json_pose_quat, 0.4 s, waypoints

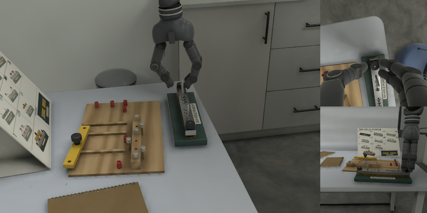R 741 -100 69, -10 -1 -99, -98 -15 10, 27, tips 0 -27 177, 15 23 178, -15 23 178. Camera 504 907 553, 25 -84 -48, -96 -26 -3
{"arm": {"position": [0.741, -0.100, 0.069], "rotation": [0.038, 0.756, -0.652, -0.035], "gripper": 0.027, "thumb": [0.000, -0.027, 0.177], "index": [0.015, 0.023, 0.178], "middle": [-0.015, 0.023, 0.178]}}

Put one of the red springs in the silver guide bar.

{"arm": {"position": [0.741, -0.100, 0.072], "gripper": 0.023, "thumb": [0.000, -0.024, 0.176], "index": [0.015, 0.022, 0.178]}}
